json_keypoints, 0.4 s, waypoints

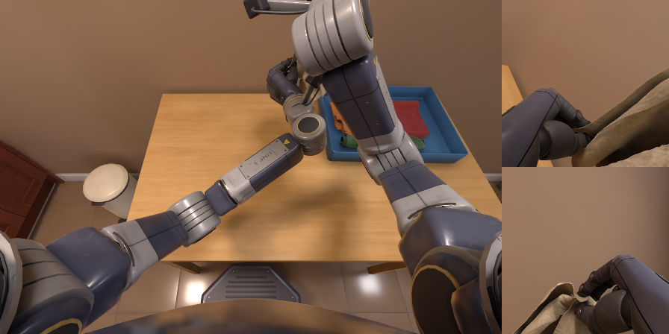R 564 -150 1331, 70 -25 -67, 63 -22 75, 0, tips 17 42 123, 22 56 125, 5 55 125, -13 51 122, -27 52 109. L 624 -111 1150, 90 -43 -9, -43 -90 0, 0, tips 14 -46 125, 22 -51 126, 5 -48 125, -13 -47 121, -28 -49 110. Base. Head 0 60. Camera 101 -1 1520, 50 0 -87, 0 -100 0
{"right": {"points": [479.5, -120.2, 1411.4, 557.6, -147.7, 1324.0, 570.2, -152.1, 1338.9], "thumb": [16.5, 41.8, 122.8], "index": [21.9, 56.2, 125.5], "middle": [4.8, 54.7, 124.6], "ring": [-13.0, 50.8, 122.0], "little": [-27.1, 52.3, 109.1]}, "left": {"points": [516.7, -58.8, 1160.9, 620.1, -119.6, 1150.3, 628.8, -101.6, 1150.3], "thumb": [13.9, -45.6, 124.7], "index": [21.9, -51.5, 126.0], "middle": [4.5, -48.1, 124.9], "ring": [-12.7, -46.7, 121.2], "little": [-27.7, -49.3, 109.6]}, "base": [0.0, 0.0, 0.000], "head": [0.000, 1.045]}

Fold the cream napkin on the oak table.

{"right": {"points": [479.6, -119.5, 1411.3, 557.6, -147.0, 1323.9, 570.2, -151.4, 1338.8], "thumb": [18.5, 64.0, 112.3], "index": [20.1, 40.7, 119.1], "middle": [4.6, 48.7, 121.8], "ring": [-12.8, 51.0, 121.7], "little": [-27.2, 52.2, 109.1]}, "left": {"points": [516.3, -56.2, 1161.1, 619.1, -118.1, 1150.8, 628.0, -100.2, 1150.8], "thumb": [18.9, -75.8, 110.4], "index": [19.3, -31.3, 116.9], "middle": [5.0, -41.1, 121.2], "ring": [-12.7, -46.6, 121.1], "little": [-27.8, -49.9, 109.6]}, "base": [0.0, -0.3, 0.000]}
